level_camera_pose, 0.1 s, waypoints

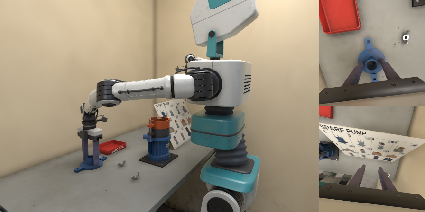R 198 167 1362, 0 100 0, 52 0 85, 50. L -337 429 951, 0 100 0, 84 0 -54, 66. Base. Camera 457, 0 16 99, 100 -1 0
R550542591500600500552500585050 L416607488500600500584500446066 B500500500

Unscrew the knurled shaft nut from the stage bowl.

L416606488500600500584500446066
